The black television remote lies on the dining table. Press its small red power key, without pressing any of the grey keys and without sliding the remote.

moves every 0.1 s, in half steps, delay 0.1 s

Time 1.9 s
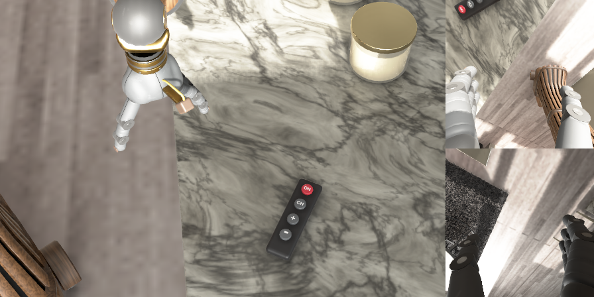C556 R332752244500600500580500560126t500425645i523574647m500574647r477574647e301723318 L466740426500600500420500440126t500576645i523426647m500426647r477426647e459696510

hold
Lt500492504i500504502m500504502r500504502
Lt500462511i500514506m500514506r500514506
Lt500429507i500537510m500537510r500537510
Lt500405489i500557507m500557507r500557507
Lt500414476i500545504m500545504r500545504
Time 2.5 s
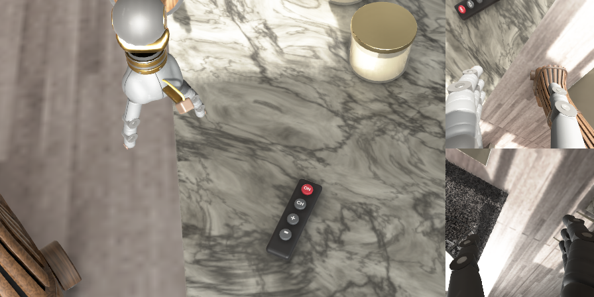C556 R332752244500600500580500560126t500425645i523574647m500574647r477574647e301723318 L466740426500600500420500440068t500534656i523448655m500448655r477448655e459696510

hold
Lt500476487
Lt500492496i500509498m500517498r500509498
Lt500497497i500517489m500527489r500517489
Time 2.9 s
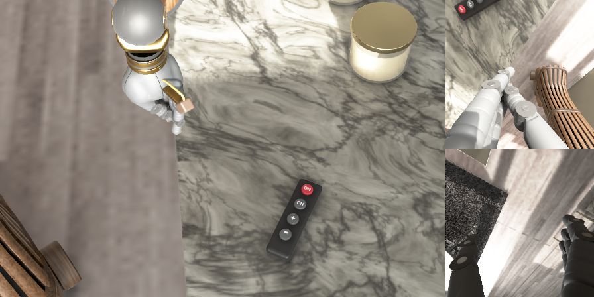C556 R332752244500600500580500560126t500425645i523574647m500574647r477574647e301723318 L466740426500600500420500440000t500479643i523484656m500468658r477484656e459696510

Lt500509500i500509473m500525473r500509473
Lt500513499i500501459m500520457r500501459
Lt500519500i500489464m500514460r500489464
Lm500514468
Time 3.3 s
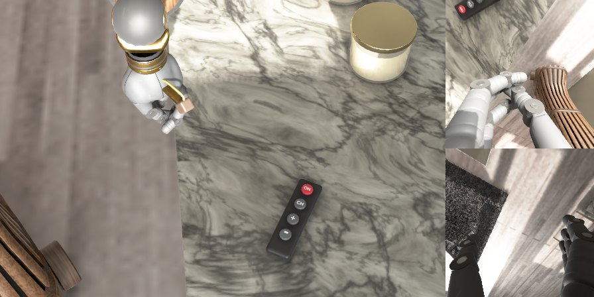C556 R332752244500600500580500560126t500425645i523574647m500574647r477574647e301723318 L466740426500600500420500440000t500486641i523498622m500475638r477498622e459696510

Lt500509500i500493493m500504485r500493493
Lt500506500i500497498m500499497r500497498
Lt500502499m500500496
L516506500498498501500t500501500m500501496
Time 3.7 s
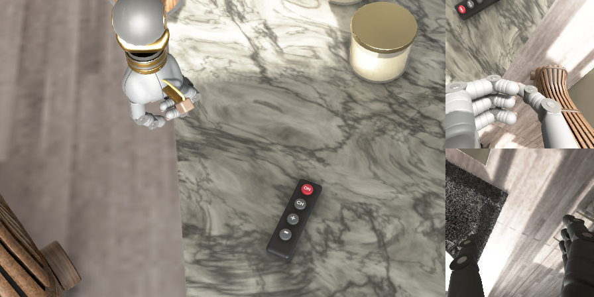C556 R332752244500600500580500560126t500425645i523574647m500574647r477574647e301723318 L466740426500600500420500440000t500501643i523489609m500487613r477489609e459696510

L543518501495496504500t500500501m500501496
L567532499494494505500m500501498
L582540499494492508500
L591546497492490509500
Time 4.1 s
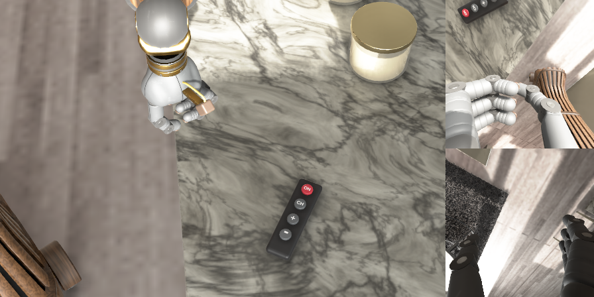C556 R332752244500600500580500560126t500425645i523574647m500574647r477574647e301723318 L479746426496600496423494437000t500501644i523489609m500488609r477489609e458700510

L592550499492490506500t500499501m500501499
L588552500492490506500
L585554499492490506500
R498498501 L584558498492492506500
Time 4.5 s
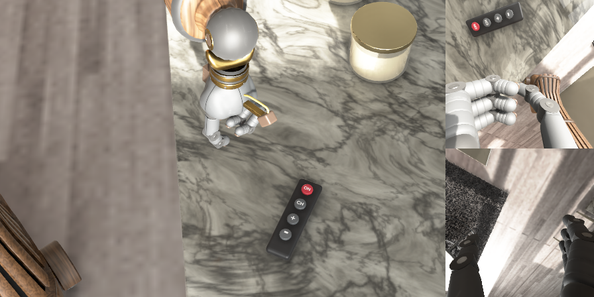C556 R333752244500600500580500560126t500425645i523574647m500574647r477574647e301723318 L499758426489599489429485432000t500500645i523489609m500488608r477489609e456717500

L586560497492492506500
L584562498492490506500
L580566499492490506500
L570566499493490504500
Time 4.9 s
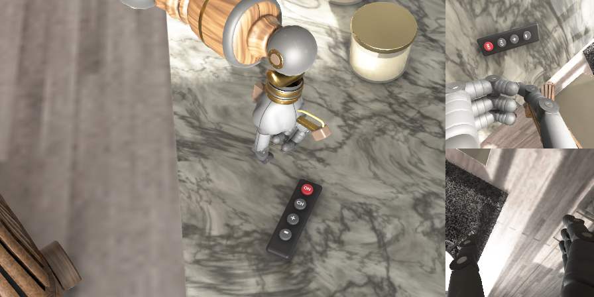C556 R333752244500600500580500560126t500425645i523574647m500574647r477574647e301723318 L516770425484597483434477429000t500500645i523489609m500488608r477489609e457726484

L560566497493490504500
L546562499494492505500
L530554499495494504500
L517540499
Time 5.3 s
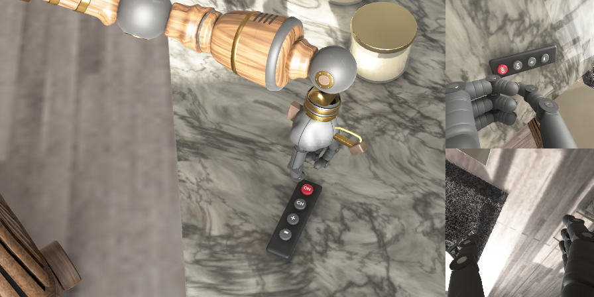C556 R333752244500600500580500560126t500425645i523574647m500574647r477574647e301723318 L528786425480595476441469426000t500500645i523489609m500488608r477489609e459725469

hold
L500502500
hold
hold
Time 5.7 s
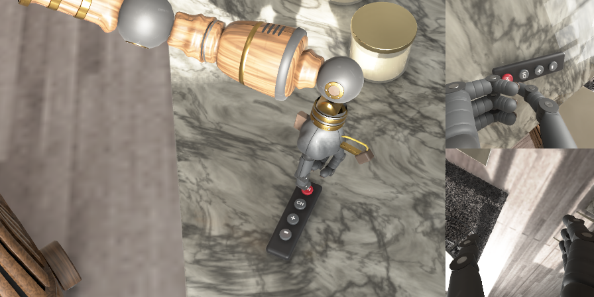C556 R332752244500600500580500560126t500425645i523574647m500574647r477574647e301723318 L529789425481595476441469426000t500500645i523489609m500488608r477489609e459725468

L503500510
L504500520
L503500516
hold
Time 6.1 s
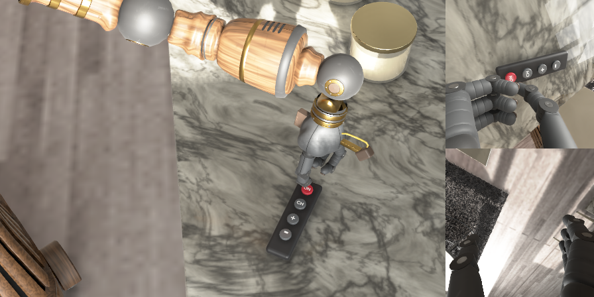C556 R333752244500600500580500560126t500425645i523574647m500574647r477574647e301723318 L529789428481595476441469426000t500500645i523489609m500488608r477489609e460725469

hold
hold
L498514501
L498528501
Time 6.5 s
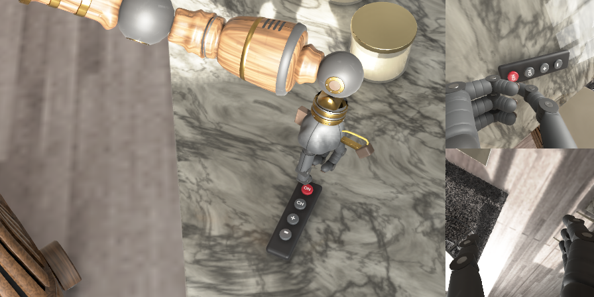C556 R333752244500600500580500560126t500425645i523574647m500574647r477574647e301723318 L529790428481595476441469426000t500500645i523489609m500488608r477489609e459725469

L499528498
L499522498
L500516500
L501512502
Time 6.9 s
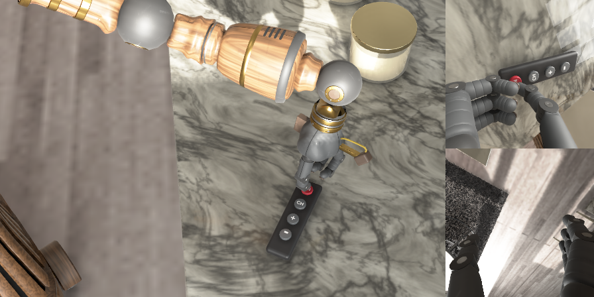C556 R333752244500600500580500560126t500425645i523574647m500574647r477574647e301723318 L529795428481595476441469426000t500500645i523489609m500488608r477489609e459725466

L501510502
L498512501
L498514501
L498518501
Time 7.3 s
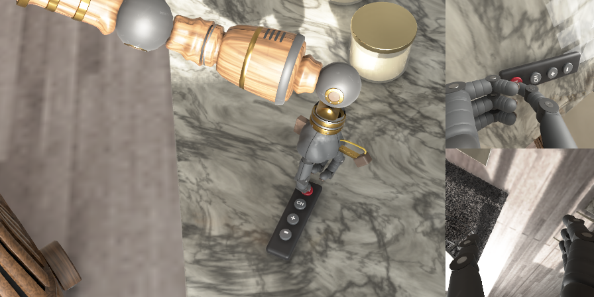C556 R332752244500600500580500560126t500425645i523574647m500574647r477574647e301723318 L529796428481595476440469426000t500500645i523489609m500488608r477489609e460725466

hold
hold
hold
L501496502
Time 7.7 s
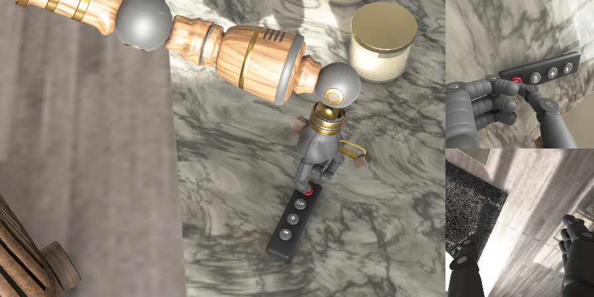C556 R332752244500600500580500560126t500425645i523574647m500574647r477574647e301723318 L529796428481595476440469426000t500500645i523489609m500488608r477489609e460725465

L500472503
L500438500
L498414501
L496416501
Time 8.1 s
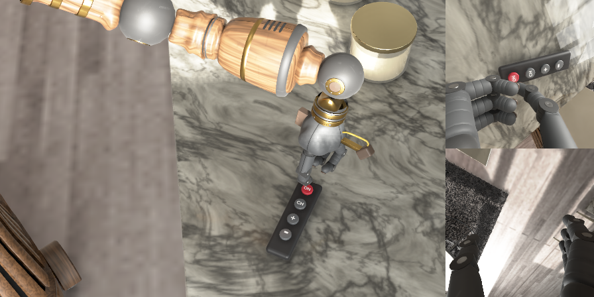C556 R333752244500600500580500560126t500425645i523574647m500574647r477574647e301723318 L529784428481595476441470426000t500500645i523489609m500488608r477489609e460724471

L498436501
L503466500
L502490499
hold
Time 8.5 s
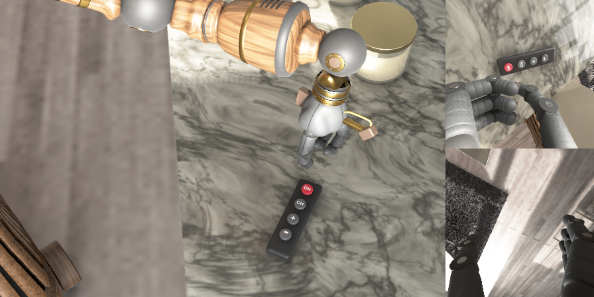C556 R333752244500600500580500560126t500425645i523574647m500574647r477574647e301723318 L529776428481595476441469426000t500500645i523489609m500488608r477489609e461722474

hold
hold
hold
hold
hold
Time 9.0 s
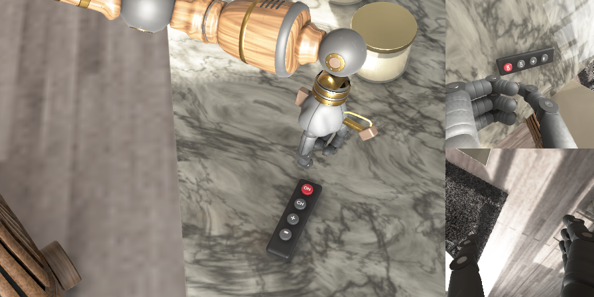C556 R332752244500600500580500560126t500425645i523574647m500574647r477574647e301723318 L529776428481595476441469426000t500500645i523489609m500488608r477489609e461722474

hold
hold
hold
hold
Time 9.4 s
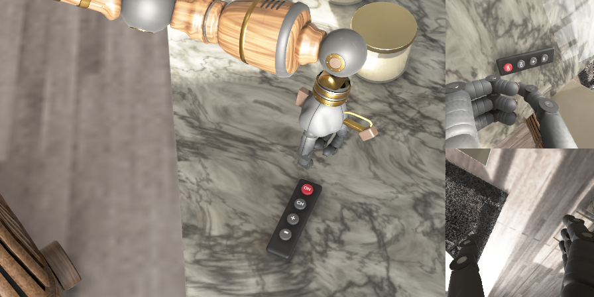C556 R332752244500600500580500560126t500425645i523574647m500574647r477574647e301723318 L529776428481595476441469426000t500500645i523489609m500488608r477489609e461722474

hold
hold
hold
hold
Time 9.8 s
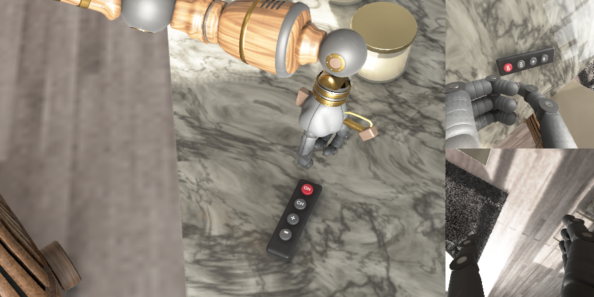C556 R333752244500600500580500560126t500425645i523574647m500574647r477574647e301723318 L529776428481595476441469426000t500500645i523489609m500488608r477489609e461722474

done
